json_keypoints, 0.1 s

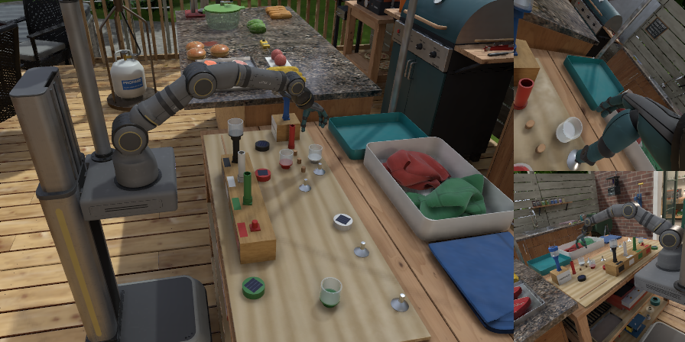R 677 127 174, -1 1 -100, 96 29 -1, 67, tips 12 -1 105, 21 79 106, 6 79 105. Base. Camera 220 -1162 872, 16 82 -55, 98 -19 0
{"arm": {"points": [678.3, 125.2, 294.4, 635.4, 114.1, 174.6, 718.6, 139.6, 174.1], "thumb": [12.3, -0.7, 104.7], "index": [20.5, 79.0, 105.5], "middle": [5.8, 78.8, 105.1]}, "base": [0.0, 0.0, 0.000]}

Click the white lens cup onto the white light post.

{"arm": {"points": [701.6, 142.0, 247.6, 659.8, 130.6, 127.6, 743.9, 153.1, 127.7], "thumb": [12.5, -0.4, 104.6], "index": [20.5, 79.2, 105.5], "middle": [5.7, 79.0, 105.1]}, "base": [0.1, -0.1, 0.000]}
